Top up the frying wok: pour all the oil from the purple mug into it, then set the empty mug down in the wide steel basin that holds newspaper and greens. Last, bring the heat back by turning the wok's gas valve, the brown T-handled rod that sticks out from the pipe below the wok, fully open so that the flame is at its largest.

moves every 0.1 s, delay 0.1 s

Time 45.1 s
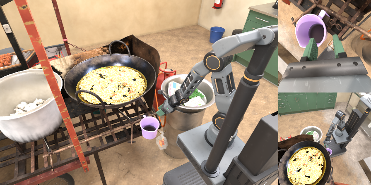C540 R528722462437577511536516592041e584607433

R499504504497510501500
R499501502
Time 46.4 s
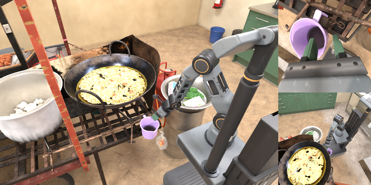C540 R521734461445583510544519588041e572615438

R493517501499500499500
R494515501499500499500
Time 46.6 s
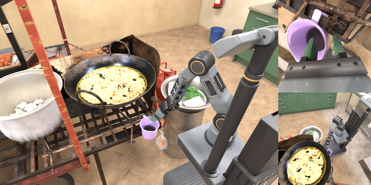C540 R519738461446583509543519588041e568618439

R496511501
R497506501
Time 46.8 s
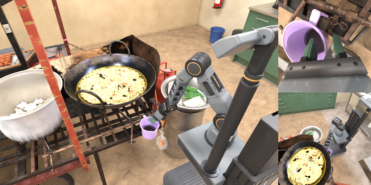C540 R518741461446584509544519588041e566620441

R499503500
hold
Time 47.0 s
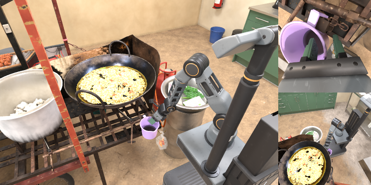C540 R517742461446584509544519588041e566621441

hold
R500499500500500500460
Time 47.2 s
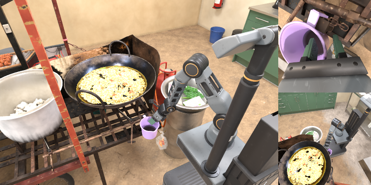C540 R517742461446584509544519588041e566621441

hold
hold
